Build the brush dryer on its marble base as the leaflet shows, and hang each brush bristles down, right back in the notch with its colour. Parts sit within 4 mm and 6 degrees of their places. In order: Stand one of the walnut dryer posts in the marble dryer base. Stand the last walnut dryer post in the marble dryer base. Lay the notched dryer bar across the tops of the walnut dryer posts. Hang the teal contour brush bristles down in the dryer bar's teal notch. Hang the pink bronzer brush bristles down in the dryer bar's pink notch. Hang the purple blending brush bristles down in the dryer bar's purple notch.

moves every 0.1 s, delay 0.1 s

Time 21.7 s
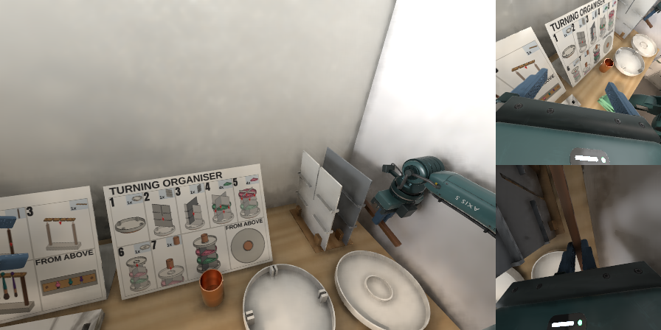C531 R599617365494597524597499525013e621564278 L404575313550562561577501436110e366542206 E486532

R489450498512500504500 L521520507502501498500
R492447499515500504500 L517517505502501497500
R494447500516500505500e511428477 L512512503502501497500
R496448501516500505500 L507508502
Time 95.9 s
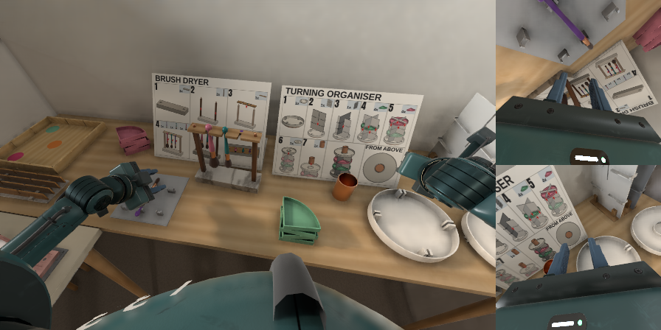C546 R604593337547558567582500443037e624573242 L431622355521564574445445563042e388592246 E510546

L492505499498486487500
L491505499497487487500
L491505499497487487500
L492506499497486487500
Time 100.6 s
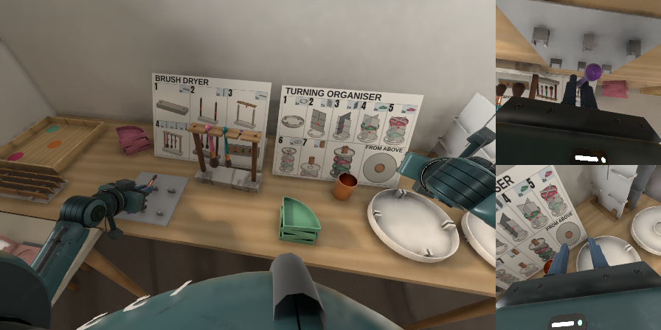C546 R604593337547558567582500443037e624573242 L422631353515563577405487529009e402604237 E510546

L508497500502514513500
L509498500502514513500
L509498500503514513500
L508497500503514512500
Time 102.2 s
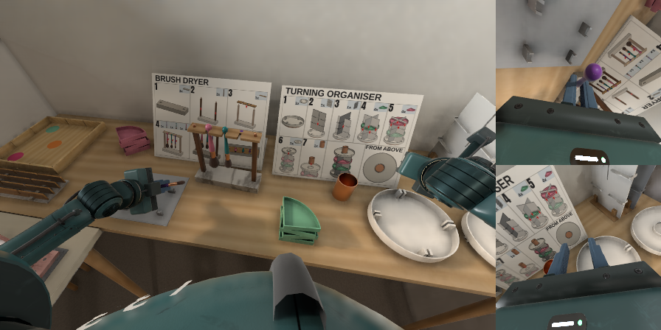C546 R604593337547558567582500443037e624573242 L439626353525566570492429570009e382585253 E510546

L513496499504514513500e498495512
L513496500503514513500
L514496500503513513500
L515495500503513513500
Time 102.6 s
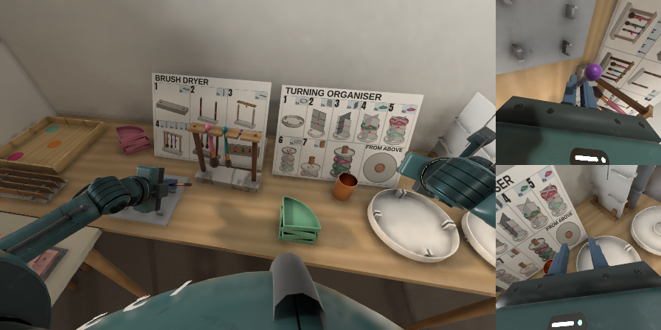C546 R604593337547558567582500443037e624573242 L445624353526568568521427565009e382583259 E510546

L516495500503514513500
L517496500503514513500
L517496500503513513500
L518494501503513513500
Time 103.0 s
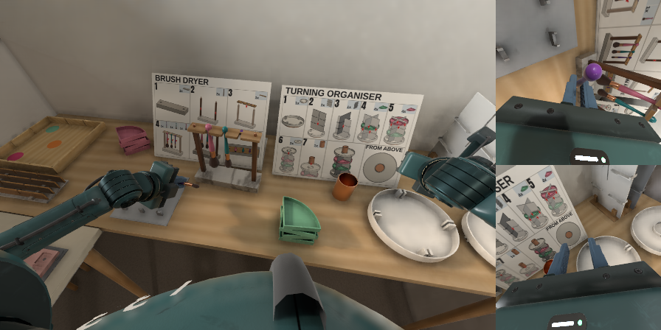C546 R604593337547558567582500443037e624573242 L452622353525570566548431555009e384583266 E510546

L519494501503514513500
L520494501503514513500
L520494501503514513500
L521494502503513512500
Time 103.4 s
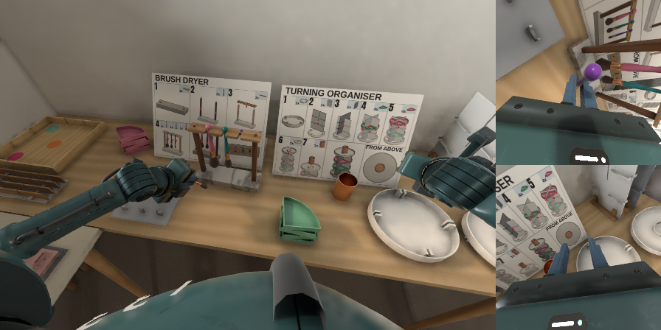C546 R604593337547558567582500443037e624573242 L460619354524573564571442539009e388584274 E510546

L522493502503513513500
L522493503503513513500
L522493504503514513500
L522493505503514513500
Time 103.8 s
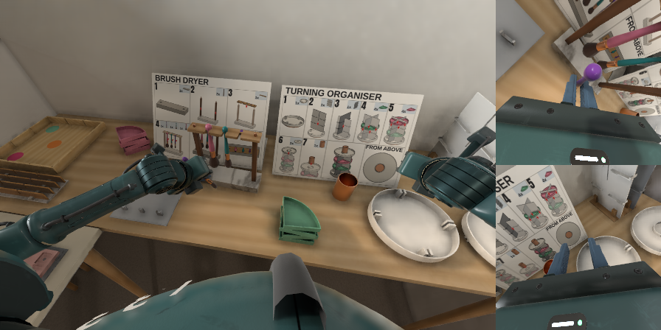C546 R604593337547558567582500443037e624573242 L470616355522574563588456521009e395586283 E510546

L523493505503513513500
L523492506503513513500
L523492508503514513500
L523491510502514513500
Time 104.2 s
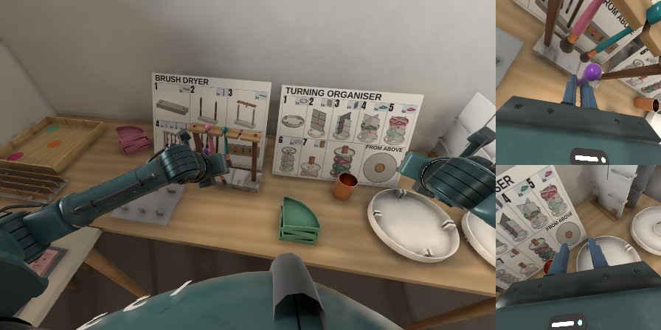C546 R604593337547558567582500443037e624573242 L480613357520576562597475500009e404585293 E510546

L523491511502513513500
L520492510502511511500
L516494509502509509500
L511496508502507507500
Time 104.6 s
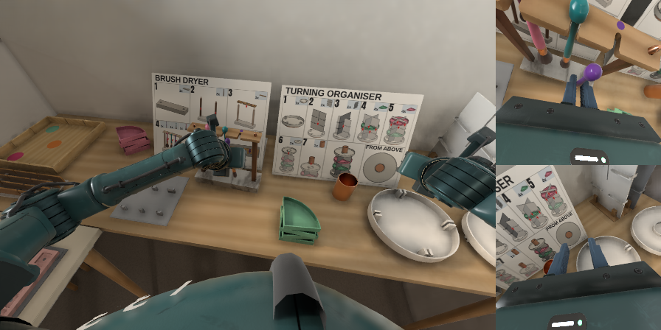C546 R604593337547558567582500443037e624573242 L490609362517578561598494481009e413582301 E510546

L508497505501505504500
L504498503
L501499501500501501500
Le502503498
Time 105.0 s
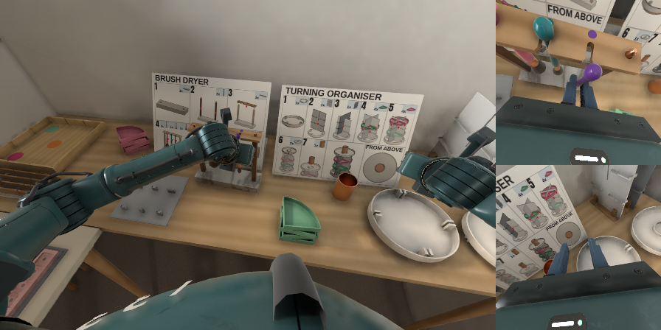C546 R604593337547558567582500443037e624573242 L492608364516578561597500475009e415581303 E510546

hold
hold
hold
hold
hold
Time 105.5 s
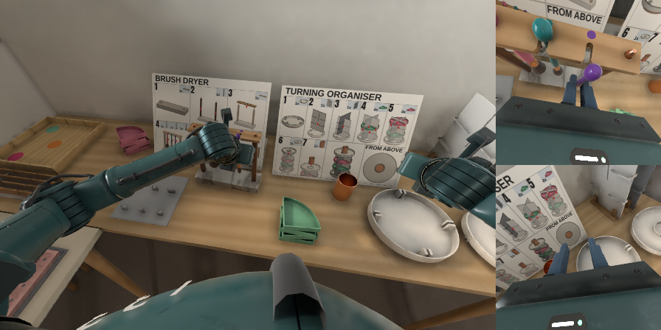C546 R604593337547558567582500443037e624573242 L492609364516578561597500475009e416582303 E510546

L499500500
hold
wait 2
L500502504500499500500
L500504508501498500500
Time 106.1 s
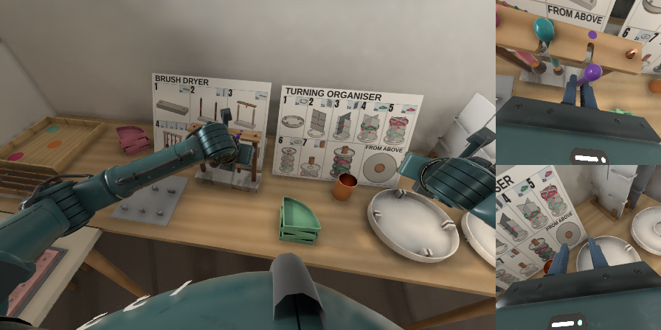C546 R604593337547558567582500443037e624573242 L492609364516578561597500475009e416582303 E510546

L501503509
L502502508
L502500507
L502500507
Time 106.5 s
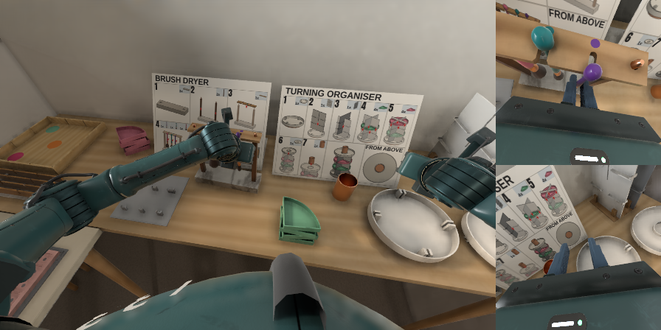C546 R604593337547558567582500443037e624573242 L493610368515577562597500477009e418582304 E510546

L502501508
L502501509
L502502507
L501503504
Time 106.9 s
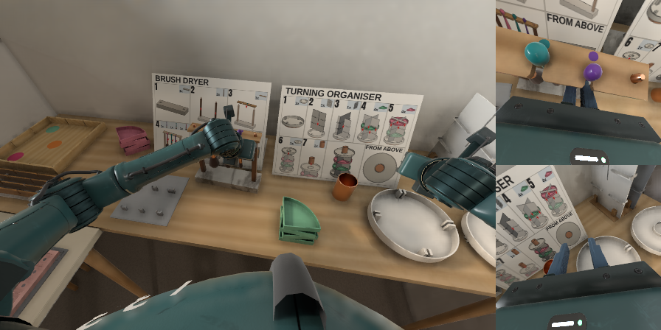C546 R604593337547558567582500443037e624573242 L493610372515577561597500476009e419581305 E510546

L501502502
hold
hold
hold
L500500500500500500514
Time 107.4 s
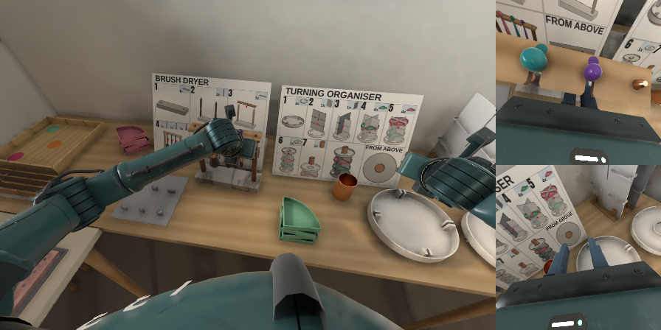C546 R604593337547558567582500443037e624573242 L494611372515577562597500476009e420581305 E510546

L499500500500500500510
hold
L500500500
hold
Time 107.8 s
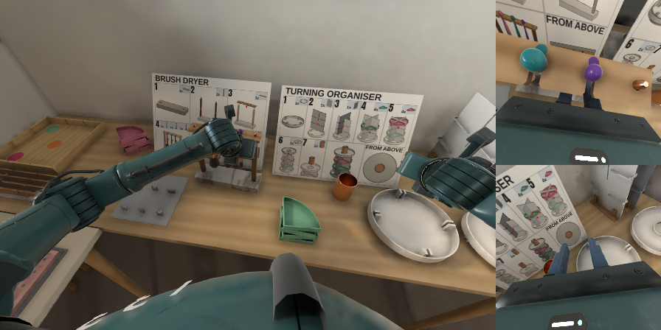C546 R604593337547558567582500443037e624573242 L494611372515577562597500476019e420581305 E510546

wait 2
L498497491
L496494482
L493492475
L492490472
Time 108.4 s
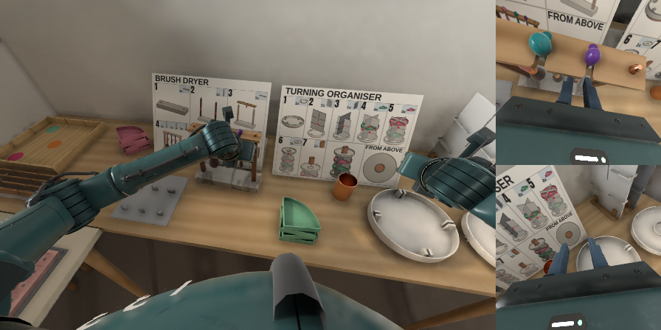C546 R604593337547558567582500443037e624573242 L492609365515577562597500476019e416582303 E510546

L489488467
L484486465
L469489473
L454492484499500501540
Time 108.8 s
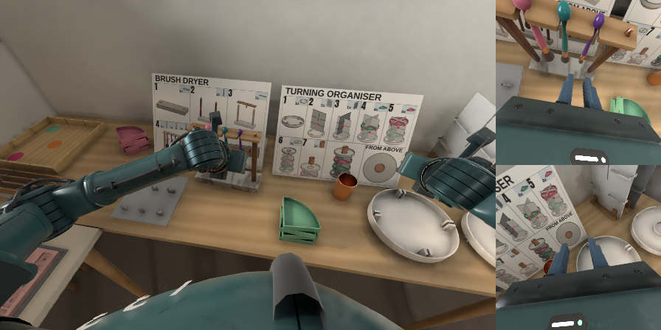C546 R604593337547558567582500443037e624573242 L484603352515577562597500476019e405580298 E510546

L446494491499500501540
L447495494499500500540
L452495496500500500538
L459496497500500500500
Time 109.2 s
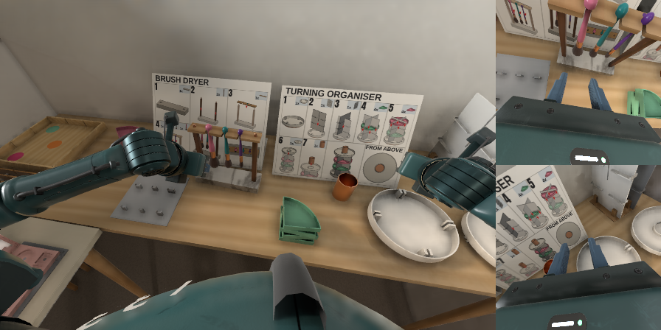C546 R604593337547558567582500443037e624573242 L461601349515577562597501476050e385569285 E510546

L470497498
L481498499
L490499499
hold
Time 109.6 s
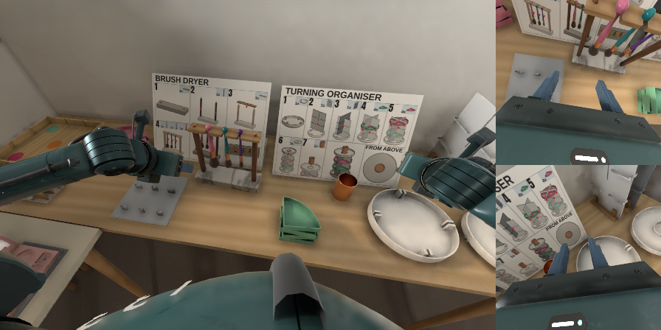C546 R604593337547558567582500443037e624573242 L451599348515577561597500476070e377561278 E510546

hold
hold
hold
hold
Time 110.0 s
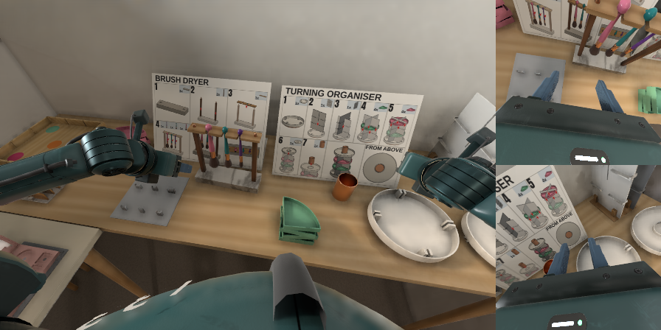C546 R604593337547558567582500443037e624573242 L451599348515578561597500476070e377561278 E510546

hold
hold
hold
hold
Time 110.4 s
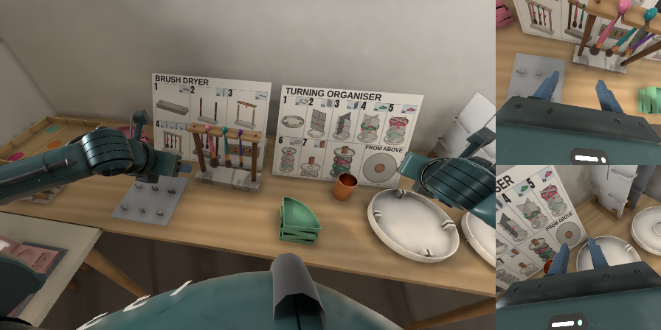C546 R604593337547558567582500443037e624573242 L451600348514578561597501476070e377561278 E510546

done
